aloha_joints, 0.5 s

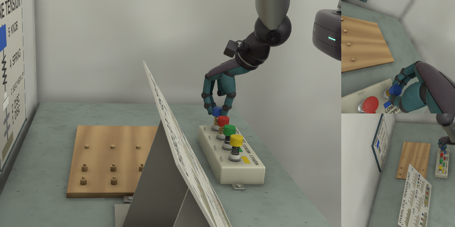R joints -29 60 -22 140 25 -36 44, 347 -60 77, 0 0 -100, 69 -72 0, 16, tips 16 30 125, 23 62 125, 6 60 125, -10 43 56, -22 41 51. Torso joints 842. Base. Camera 511 1062 423, -5 -95 -30, -100 3 5
[-0.503, 1.050, -0.389, 2.435, 0.431, -0.634, 0.764, 0.17, 0.016, 0.030, 0.125, 0.023, 0.062, 0.125, 0.006, 0.060, 0.125, -0.010, 0.043, 0.056, -0.022, 0.041, 0.051, 0.842, 0.000, 0.000, 0.000]

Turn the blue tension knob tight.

[-0.797, 1.097, -0.574, 2.321, 1.025, -0.156, 0.735, 0.01, 0.019, 0.055, 0.116, 0.023, 0.052, 0.121, 0.005, 0.053, 0.122, -0.010, 0.042, 0.056, -0.021, 0.041, 0.051, 0.842, 0.000, 0.000, 0.000]
